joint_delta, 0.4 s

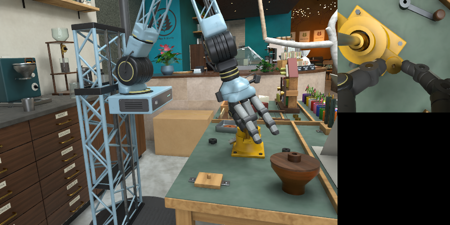R joints 15 25 -23 125 52 32 -22, 561 -261 107, 29 12 -95, 51 -86 5, 21, tips 0 -23 175, 30 103 173, 0 21 178, -30 100 174. Torso joints 480. Camera 544 -1109 349, -28 94 -21, 96 27 -6

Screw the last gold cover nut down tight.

R491496496506505487524485t500518493i500495502m500471487r500496501
